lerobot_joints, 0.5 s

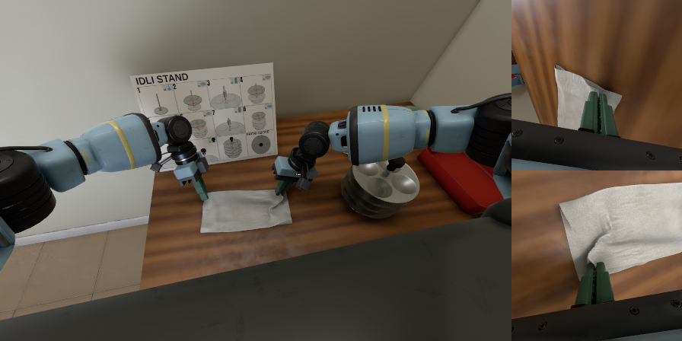R joints 103 42 -110 101 95 -52 57, 452 -150 29, -6 34 -94, 8 94 34, 2. L joints 98 15 -104 62 116 -83 -57, 482 79 31, -47 -18 -86, 88 -18 -45, 2. Torso joints 456. Base. Camera 156 -15 563, 58 -12 -80, -20 -98 0
{"right_j1.pos": 103.1, "right_j2.pos": 42.4, "right_j3.pos": -109.8, "right_j4.pos": 101.2, "right_j5.pos": 95.1, "right_j6.pos": -51.7, "right_j7.pos": 57.5, "right_grip.pos": 2, "left_j1.pos": 98.3, "left_j2.pos": 15.4, "left_j3.pos": -103.6, "left_j4.pos": 61.7, "left_j5.pos": 116.1, "left_j6.pos": -82.5, "left_j7.pos": -56.6, "left_grip.pos": 2, "t1.pos": 456.0, "forward.pos": 0.0, "left.pos": 0.0, "turn_left.pos": 0.0}

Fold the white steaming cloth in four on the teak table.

{"right_j1.pos": 102.6, "right_j2.pos": 42.2, "right_j3.pos": -109.8, "right_j4.pos": 100.8, "right_j5.pos": 94.8, "right_j6.pos": -51.4, "right_j7.pos": 57.8, "right_grip.pos": 5, "left_j1.pos": 98.0, "left_j2.pos": 14.9, "left_j3.pos": -103.5, "left_j4.pos": 60.4, "left_j5.pos": 116.1, "left_j6.pos": -82.9, "left_j7.pos": -57.5, "left_grip.pos": 0, "t1.pos": 456.0, "forward.pos": -0.1, "left.pos": -0.2, "turn_left.pos": 0.0}
